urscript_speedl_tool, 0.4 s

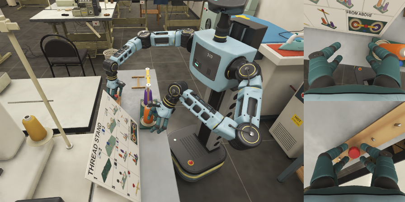R -234 714 875, 1 100 0, -48 0 -88, 27, tips 18 -22 131, 19 22 131, -19 22 131, -19 -21 131. L 14 623 548, -44 89 -9, -21 -1 98, 61, tips 19 39 131, 19 -39 131, -19 -39 131, -19 39 131. Base. Camera 754, 0 66 76, 100 -1 0

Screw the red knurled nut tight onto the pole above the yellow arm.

speedl(in_tool([0.000, 0.000, 0.000, 0.00, 0.00, 0.00]), a=5) # right
rq_move(220) # right
set_thumb([0.000, 0.018, 0.000]) # right
set_index([0.000, -0.014, 0.000]) # right
set_middle([0.000, -0.012, -0.001]) # right
set_ring([0.000, 0.017, 0.000]) # right
speedl(in_tool([0.000, 0.000, 0.000, 0.00, 0.00, 0.00]), a=5) # left
rq_move(114) # left
set_thumb([0.000, 0.000, 0.000]) # left
set_index([0.000, 0.000, 0.000]) # left
set_middle([0.000, 0.000, 0.000]) # left
set_ring([0.000, 0.000, 0.000]) # left
set_base([0.000, 0.000, 0.000])
